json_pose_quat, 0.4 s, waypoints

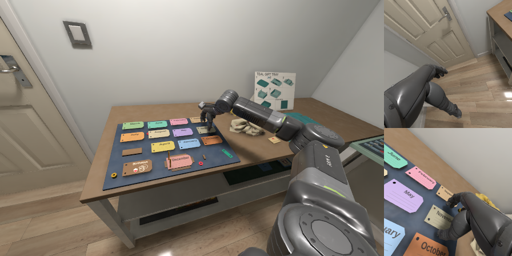R 534 -499 61, 1 0 -100, 94 -35 1, 69, tips 15 5 124, 24 89 125, 7 89 125, -10 40 66, -22 39 60. L 404 449 289, 0 0 -100, -100 0 0, 96, tips 15 12 123, 21 -106 124, 4 -106 125, -13 -107 122, -28 -104 102. Base. Head -38 30. Camera 151 -55 471, 59 -53 -61, -60 -79 10
{"right": {"position": [0.534, -0.499, 0.061], "rotation": [0.005, 0.821, 0.571, 0.006], "gripper": 0.069, "thumb": [0.015, 0.005, 0.124], "index": [0.024, 0.089, 0.125], "middle": [0.007, 0.089, 0.125], "ring": [-0.010, 0.040, 0.066], "little": [-0.022, 0.039, 0.060]}, "left": {"position": [0.404, 0.449, 0.289], "rotation": [0.001, 0.707, -0.707, 0.000], "gripper": 0.096, "thumb": [0.015, 0.012, 0.123], "index": [0.021, -0.106, 0.124], "middle": [0.004, -0.106, 0.125], "ring": [-0.013, -0.107, 0.122], "little": [-0.028, -0.104, 0.102]}, "base": [0.000, 0.000, 0.000], "head": [-0.658, 0.527]}

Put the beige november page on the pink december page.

{"right": {"position": [0.536, -0.500, 0.024], "rotation": [0.006, 0.821, 0.571, 0.006], "gripper": 0.070}, "left": {"rotation": [0.002, 0.707, -0.707, 0.000]}}
